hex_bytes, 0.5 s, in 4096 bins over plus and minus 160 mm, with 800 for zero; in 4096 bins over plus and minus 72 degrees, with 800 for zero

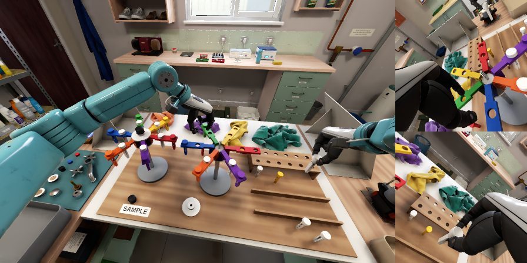R 357 339 276, -1 100 0, 25 0 97, 8, tips 15 31 125, 15 64 126, 7 44 66. L 13 334 401, 0 100 -1, -94 0 -35, 22, tips 15 -21 125, 15 -73 125, 6 -44 73. Base. Head 8 41. Camera 632, 0 65 76, 100 0 0

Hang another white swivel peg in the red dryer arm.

D458E06387F7804877FFF800800800800800800800800800B6FBDC9E37FD80082FC4C800800800800800800800800800800800800800800
